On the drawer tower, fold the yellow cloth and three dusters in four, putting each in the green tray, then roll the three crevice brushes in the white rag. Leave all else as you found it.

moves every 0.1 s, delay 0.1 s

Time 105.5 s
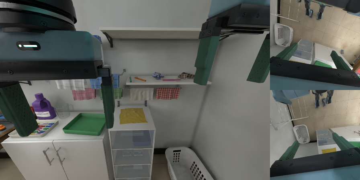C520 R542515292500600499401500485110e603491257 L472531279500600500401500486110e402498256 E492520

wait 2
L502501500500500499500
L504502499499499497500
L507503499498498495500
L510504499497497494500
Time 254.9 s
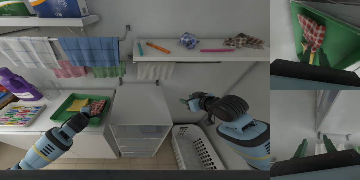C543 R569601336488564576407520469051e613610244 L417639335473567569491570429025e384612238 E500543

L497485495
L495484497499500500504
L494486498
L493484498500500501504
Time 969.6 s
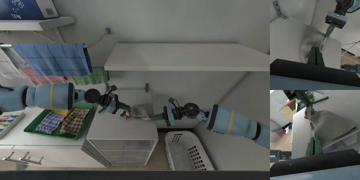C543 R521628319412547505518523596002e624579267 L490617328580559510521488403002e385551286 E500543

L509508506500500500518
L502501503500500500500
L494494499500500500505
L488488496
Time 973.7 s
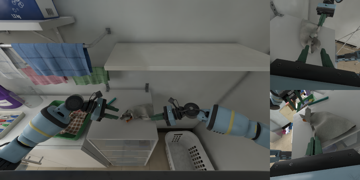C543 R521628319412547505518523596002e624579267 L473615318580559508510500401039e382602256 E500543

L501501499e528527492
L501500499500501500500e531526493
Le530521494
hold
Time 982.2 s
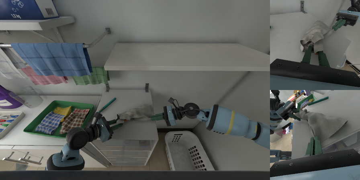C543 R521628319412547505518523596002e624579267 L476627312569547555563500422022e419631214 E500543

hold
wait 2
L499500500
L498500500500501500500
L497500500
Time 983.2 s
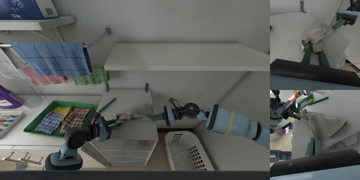C543 R521628319412547505518523596002e624579267 L474627312570547554561500421022e417630214 E500543

L494499499501502499500
L494500499
L494500499500501500500
L494500499500502500500
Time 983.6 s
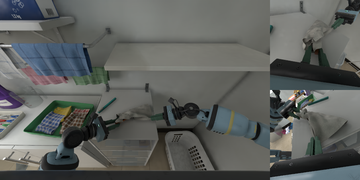C543 R521628319412547505518523596002e624579267 L472627312571546552559500419022e413629214 E500543

L494499499
L494499499500502500500
L495499499
L495499500500501500500
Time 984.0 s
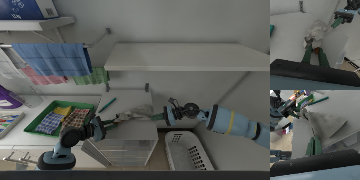C543 R521628319412547505518523596002e624579267 L469627311573547550557500418022e410628214 E500543

L495500499500501500500
L496500499500501500500
L497500500
L499500500
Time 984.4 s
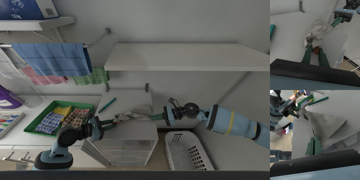C543 R521628319412547505518523596002e624579267 L468627311574547549555500417022e408628214 E500543

L500500500
hold
hold
hold
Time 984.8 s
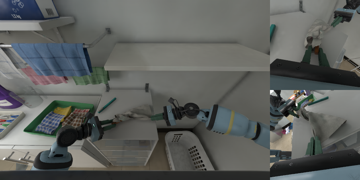C543 R521628319412547505518523596002e624579267 L467627311574547549555500417022e408628214 E500543

hold
hold
hold
hold
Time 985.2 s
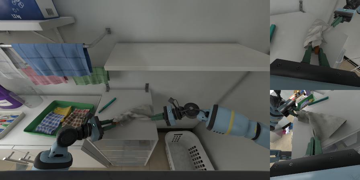C543 R521628319412547505518523596002e624579267 L467627311574547549555500417022e408628214 E500543

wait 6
L499500500500501500500
L497500499
L495500498
L494500498
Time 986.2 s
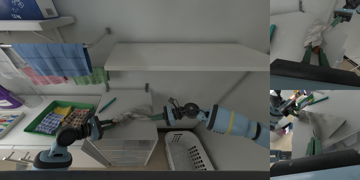C543 R521628319412547505518523596002e624579267 L467627311574547548555500416022e407627215 E500543

L494499498500501500500
L494499498
L494500498
L495500499500501500500
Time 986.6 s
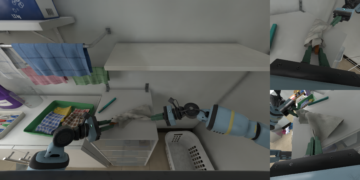C543 R521628319412547505518523596002e624579267 L464626310575547547554500416022e405626214 E500543

L495500498
L494500498
L494500498500501500500
L494499498
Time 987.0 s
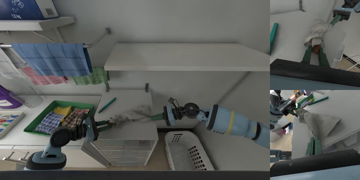C543 R521628319412547505518523596002e624579267 L462626309575547547553500415022e403626213 E500543

L494500499
L495500499500501500500
L495500498
L494500498
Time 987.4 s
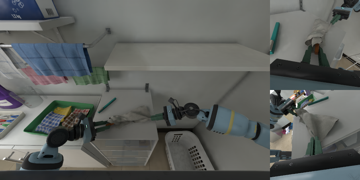C543 R521628319412547505518523596002e624579267 L460626308576547545552500414022e401625212 E500543

L494500498500501500500
L494499498
L494500499
L495500498500501500500
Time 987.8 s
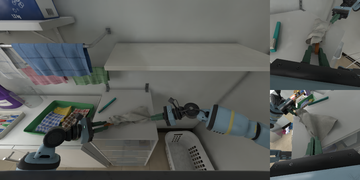C543 R521628319412547505518523596002e624579267 L457626307576547545550500414022e399624212 E500543

L495500498
L494500498500501500500
L494500498
L494500499
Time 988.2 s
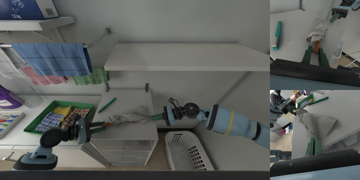C543 R521628319412547505518523596002e624579267 L455626306577547543549500413022e398623211 E500543

L495499499501501500500
L495499498
L495500498500501500500
L495500499
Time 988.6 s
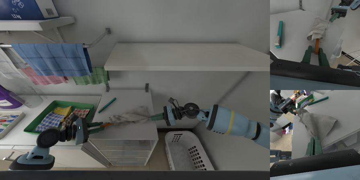C543 R521628319412547505518523596002e624579267 L452626306577547543548501412022e396622210 E500543

L496500499
hold
hold
hold
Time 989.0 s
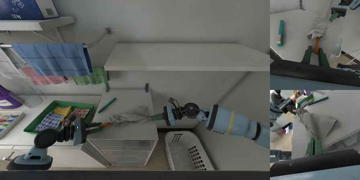C543 R521628319412547505518523596002e624579267 L451626305577547542548500412022e395621209 E500543

L500500500
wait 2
L499500500
L497500499500501500500
L496500498
L495499498
L494499499
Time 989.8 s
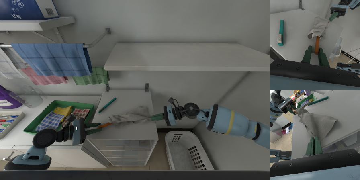C543 R521628319412547505518523596002e624579267 L450626305578547542547500412022e395621209 E500543

L494500499500501499500
L494500498
L495500498500501500500
L495500499
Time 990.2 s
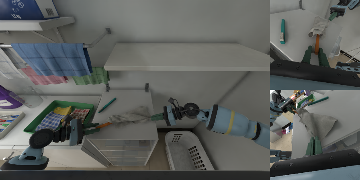C543 R521628319412547505518523596002e624579267 L447626304579547541546500411022e393620208 E500543

L494500499500501500500
L494499498
L494499498
L495500498500501500500
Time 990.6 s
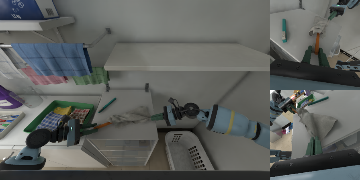C543 R521628319412547505518523596002e624579267 L445626303579547540545500411022e392619208 E500543

L495500498
L494500499
L494500499500501500500
L494500498
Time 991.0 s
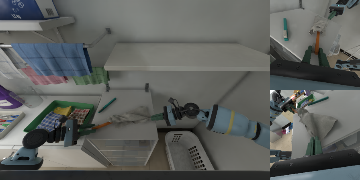C543 R521628319412547505518523596002e624579267 L442626302579547539544500410022e391618207 E500543

L494500498
L495500498500501500500
L495499499
L494499499
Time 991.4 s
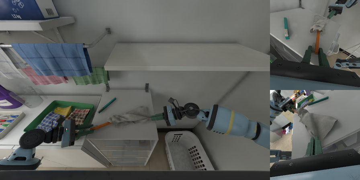C543 R521628319412547505518523596002e624579267 L440626302580547538543500410022e390618206 E500543

L494500498
L495500498500501499500
L495500498
L495500499500501500500
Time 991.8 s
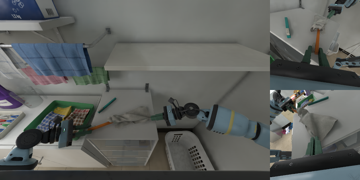C543 R521628319412547505518523596002e624579267 L438626301581546537542500409022e389617206 E500543

L495500499
L496500499
hold
L500500500
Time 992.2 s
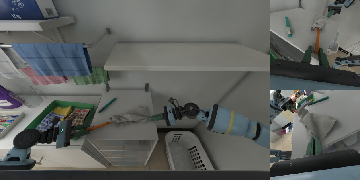C543 R521628319412547505518523596002e624579267 L436626300581547536541500409022e388616205 E500543

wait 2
R502500500 L495499498
R505500500 L490499497
R507500500 L486498496
R507500500 L485498496
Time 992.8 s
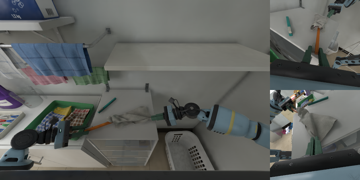C543 R522628319412547505518523596002e625579266 L434625300581547537541500409022e387615205 E500543

R507500500 L488498497500499500500
R506500500 L492498499500497501500
R504500500 L497497503500493501500
R503500500 L500498505500490500500
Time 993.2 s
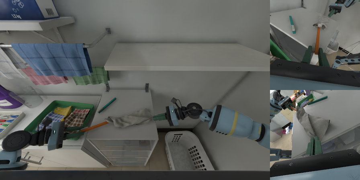C543 R525628319412547505518523596002e626579265 L429624298580547538543500410022e386614202 E500543

L503498508500489499500
R502500500 L504498511500488500500
L504498513500488500500
L504498512500489500500
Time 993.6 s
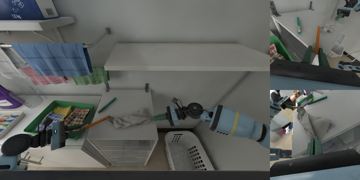C543 R526628319412547505518523596002e626579264 L429624302572547550557500418022e389616200 E500543

R501500500 L505499512500491500500
L506501512500491500500
L508502512500492500500
L509503512500494500500
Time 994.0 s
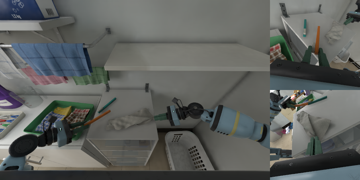C543 R527628319412547505518523596002e626579264 L431623307564547560569500427022e393618200 E500543

L510504513500495500500
L511506513500494500500e517511508
L512507513500494500500e519511507
L512506512500495500500e517509507
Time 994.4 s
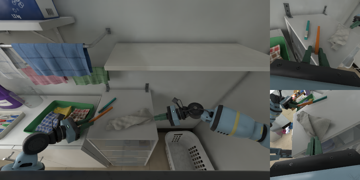C543 R527628319412547505518523596002e627579264 L436625313558547566575500434022e399622204 E500543

L510505510500496500500
L507504507500497500500
L504502503
hold
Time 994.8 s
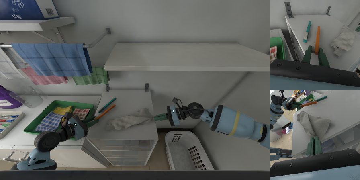C543 R527628319412547505518523596002e626579264 L440627317554547570579500439022e405625206 E500543

L500500500
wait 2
L500502500
L500504500
L500505500
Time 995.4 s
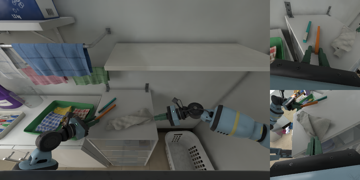C543 R526628319412547505518523596002e626579264 L440628318554547570579500439022e405626207 E500543

L499505500
L500505500
L500504500
L500503499
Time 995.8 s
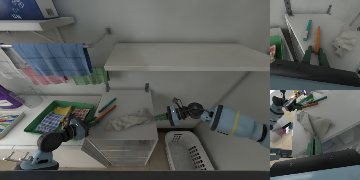C543 R526628319412547505518523596002e626579264 L440630318554547570579500439022e406626206 E500543

L500500500
hold
hold
hold
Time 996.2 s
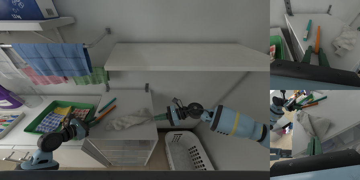C543 R527628319412547505518523596002e626579264 L440630318554547570579500439022e406626206 E500543

hold
hold
L500500499500500500512
L499498499500500500513
L496494496
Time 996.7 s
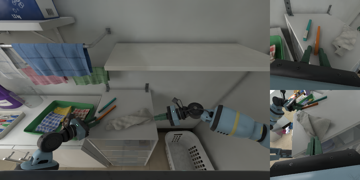C543 R526628319412547505518523596002e626579264 L440630317554547570579500439033e406626206 E500543

L494489493
L493487490500501500500
L494487489500504500500
L496490490500508501500
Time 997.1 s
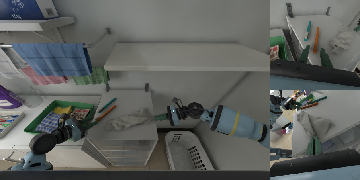C543 R527628319412547505518523596002e626579264 L437625314555547569578500438035e403624204 E500543

L499493491500511501500
L501494492500513500500
L502495492499514500500
L502496492499514501500
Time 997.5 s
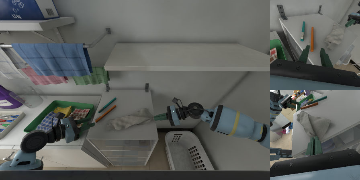C543 R527628319412547505518523596002e626579264 L437622310565548559567500426035e395621205 E500543

L504497493500514501500
L505497494500513501500
L506498495499512501500
L506499496499510500500
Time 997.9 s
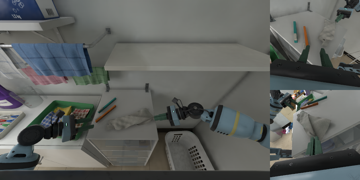C543 R527628319412547505518523596002e626579264 L439621307575549545551501414035e389618210 E500543

L504500497500507500500
L503500498500504500500
L501500499
hold
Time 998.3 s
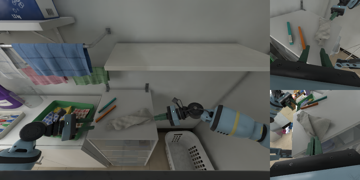C543 R527628319412547505518523596002e626579264 L441621306578550537543500410035e387616213 E500543

hold
R499497501
R498493502
R497489503500501500500
R496487504500502500500
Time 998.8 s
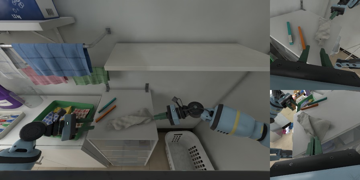C543 R526626320412547505518523596002e626578264 L441621306578550537543500410035e387616213 E500543

R495485505
R495485506500501500500
R494485507500502500500
R494486508499502501500
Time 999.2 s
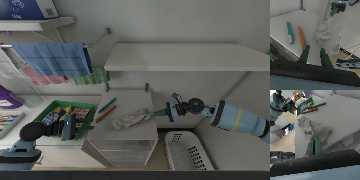C543 R524620322412547508521523595002e626576266 L441621306578550537543500410035e387616213 E500543

R494486509499503501500
R493486509498504501500
R492486510498504502500
R492487511498503502500
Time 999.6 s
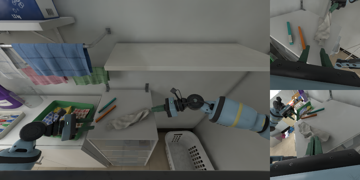C543 R521614326412546511525526593002e625573269 L441621306578550537543500410035e387616213 E500543

R493488512498503502500
R493490512498504501500
R493491513497504501500
R494493513497504502500
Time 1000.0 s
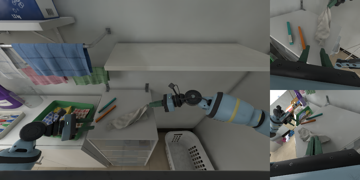C543 R518609331412544514529529591002e623572272 L441621306578550537543500410035e387616213 E500543

R495494514496505503500
R494495515495507503500
R495495516495507502500
R495497516495507502500
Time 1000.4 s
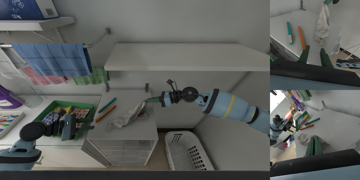C543 R515607337411542518535536586002e620572275 L441621306578550537543500410035e387616213 E500543

R496497516495506503500
R496498515495506503500
R497499512496505502500
R498499509497504501500
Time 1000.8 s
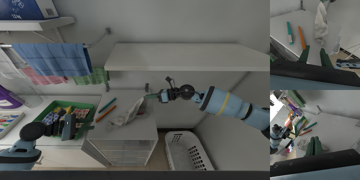C543 R513606344412541523541544580002e618571279 L441621306578550537543500410035e387616213 E500543

hold
R500500502
hold
hold
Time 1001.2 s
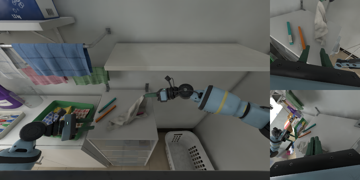C543 R513606346412541525543546578002e617571280 L441621306578550537543500410035e387616213 E500543

hold
hold
L505498498500500501500
L510495497
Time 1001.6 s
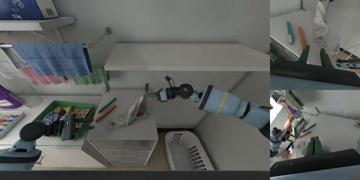C543 R513606346412541525543546578002e616571280 L441621306578550537543500410035e387616213 E500543

L516494495499500501500
L521494494499500502500
L524494494499500502500
L525495494499500502500
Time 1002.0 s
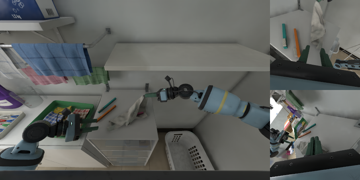C543 R513606346412541525543546578002e616571280 L448618304577552537543501410035e387617214 E500543

L526497496498500502500
L526499498498500503497
L527502499
L526503499499500502500
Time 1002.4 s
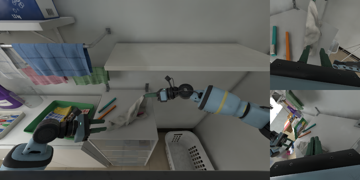C543 R513606346412541525543546578002e616571280 L459617303575556536543500410032e390619219 E500543

L525505500499500502500
L522507500499501502500
L518507500499501502500
L513506499
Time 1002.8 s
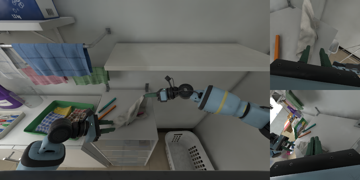C543 R513606346412541525543546578002e616571280 L469620303574558535543500410032e396622223 E500543

L507503500500500501497
L502501500500500500497
hold
hold
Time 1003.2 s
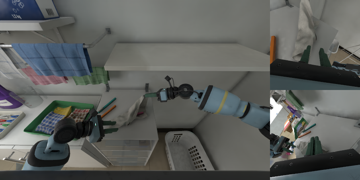C543 R513606346412541525543546578002e616571280 L472621303573559534543500410029e398623225 E500543

hold
hold
L502503500501498500500
L505505500502496498500
L509508500502495497500
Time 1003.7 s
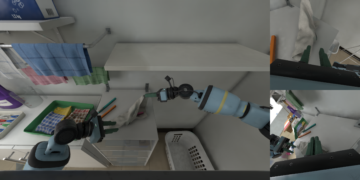C543 R513606346412541525543546578002e617571280 L473622303573558536545500410029e399624224 E500543

L511510501502493496497
L512510502503492495500
L513510502503492495500
L513509502503493496500
